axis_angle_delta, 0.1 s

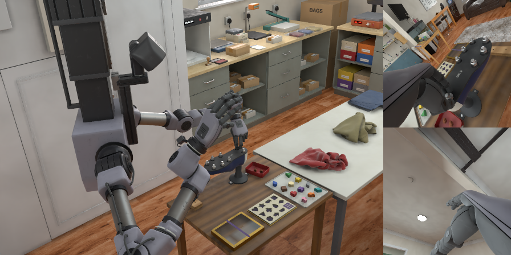R 429 -272 720, 91 40 9, 0 -23 97, 96, tips 15 -12 123, 26 105 124, 5 106 125, -16 106 122, -40 102 103. L 609 393 191, 0 -1 -100, -8 100 -1, 14, tips 14 -30 124, 22 -59 126, 5 -59 125, -12 -43 55, -28 -40 51. Base. Camera 178 -1334 1232, 10 88 -46, 99 -15 -7

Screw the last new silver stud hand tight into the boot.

right position: 0.0 0.0 0.0; rotation: 0.85 -0.12 -0.52 0.1; index: 0.0 0.0 0.0; ring: 0.0 0.0 0.0
left position: 0.0 0.2 -0.1; rotation: 0.04 -0.04 1.00 8.5; gripper: 1.6; thumb: 0.1 0.1 0.0; index: 0.0 -0.3 0.0; middle: 0.0 -0.3 0.0; ring: 0.0 0.0 0.0; little: 0.0 0.0 0.0
base: 0.0 0.0 0.0
